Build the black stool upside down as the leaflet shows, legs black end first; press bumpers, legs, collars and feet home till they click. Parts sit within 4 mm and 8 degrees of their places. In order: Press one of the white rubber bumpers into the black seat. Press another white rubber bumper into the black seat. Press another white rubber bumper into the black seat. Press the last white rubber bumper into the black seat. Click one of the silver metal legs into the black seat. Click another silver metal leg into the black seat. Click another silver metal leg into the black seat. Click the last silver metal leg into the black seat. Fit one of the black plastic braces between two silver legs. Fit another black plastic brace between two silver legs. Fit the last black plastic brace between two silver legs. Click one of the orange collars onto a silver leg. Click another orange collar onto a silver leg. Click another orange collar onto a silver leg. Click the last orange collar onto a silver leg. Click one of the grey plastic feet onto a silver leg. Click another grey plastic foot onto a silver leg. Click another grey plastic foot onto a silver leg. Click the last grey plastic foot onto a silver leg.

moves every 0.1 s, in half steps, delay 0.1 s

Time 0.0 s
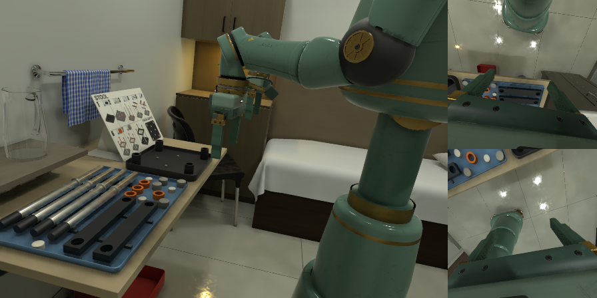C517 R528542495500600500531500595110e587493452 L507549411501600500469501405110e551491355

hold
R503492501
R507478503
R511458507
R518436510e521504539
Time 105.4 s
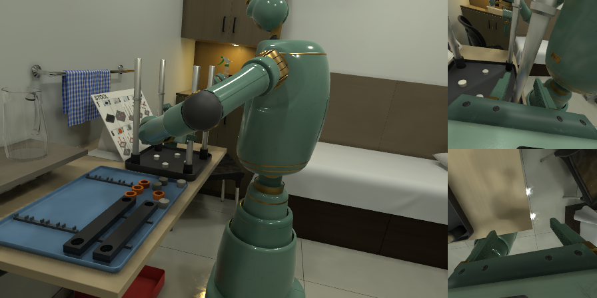C517 R495584637499600500519500598110e559559654 L476572517544526586590496456052e491529419

L463496418482498509500
L461504411475496513500
L460510410471494515500
L461514407467492515500
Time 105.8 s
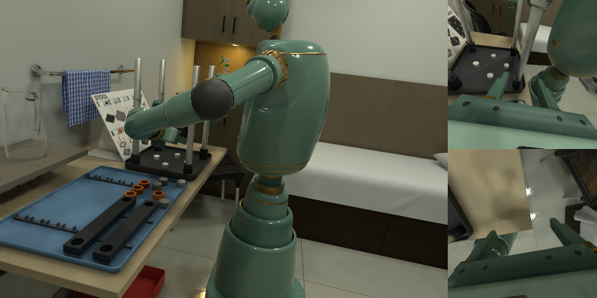C517 R495584637499600500519500598110e559559654 L468572499539542582591497459056e496521413

L460516405465492516500
L460518405466492513500
L459518403466492513500
L459516403466492513500
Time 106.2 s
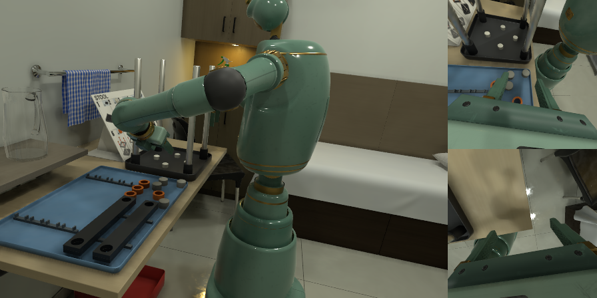C517 R495584637499600500519500598110e559559654 L459576478529565571594497465056e502514409

L459516403466492513500
L459514403463492513500
L461514402463492513500
L461514402465494512500
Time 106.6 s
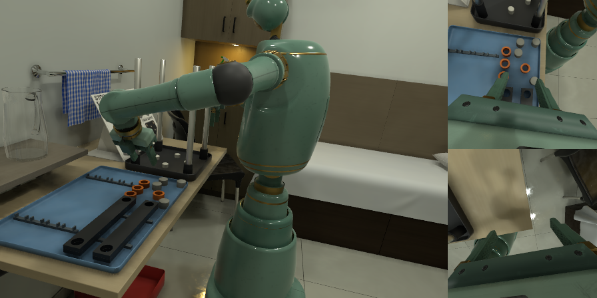C517 R495584637499600500519500598110e559559654 L451580456518583553596497471056e505511407

L460514401464494510500
L460514401462492511500
L461512402462492511500
L462514404464492510500
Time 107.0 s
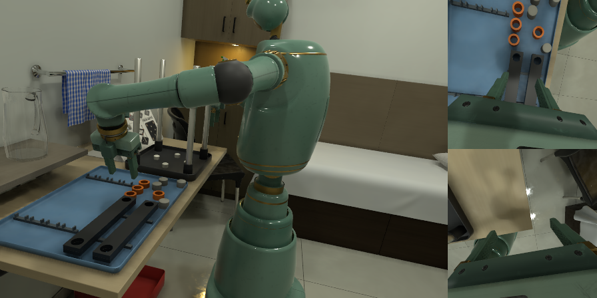C517 R495584637499600500519500598110e559559654 L442583434509595529597498477056e505510407

L465518409466492509500e481498507
L468530423469494507500
L476538440475496505500
L486540462484498505500
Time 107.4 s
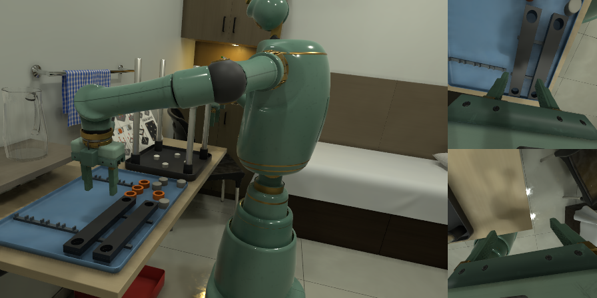C517 R495584637499600500519500598110e559559654 L435588416504600507598498483056e502511409

L493528481490498503500
L498516492
hold
hold
